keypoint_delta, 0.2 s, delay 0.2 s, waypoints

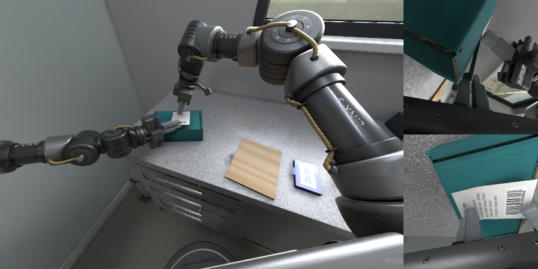R -95 339 495, -32 95 -2, 5 0 -100, 0. L -96 335 403, 79 15 60, -2 -97 26, 6. Base. Head -8 44. Camera 424, 0 70 72, 100 0 0

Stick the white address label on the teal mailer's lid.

R500501501500501499500501499 L499496498500494500500507496 B500500500
